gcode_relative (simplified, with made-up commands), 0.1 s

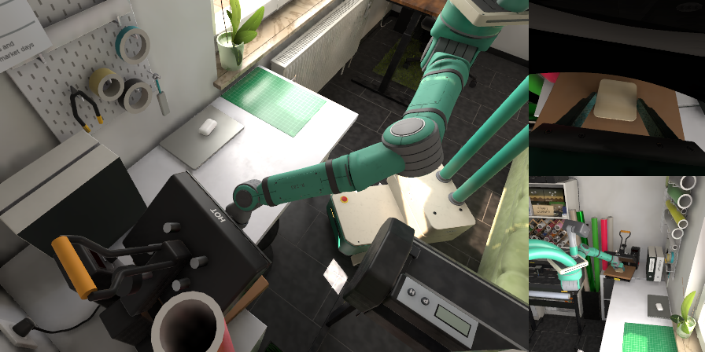R 819 392 102, 54 35 -77, 55 -84 0, 95. Camera 735 690 985, -13 -55 -83, -99 15 5

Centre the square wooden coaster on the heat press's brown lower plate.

G91 G1 X0.0 Y0.0 Z0.0 A-0.1 B-0.1 C0.0 S118.3
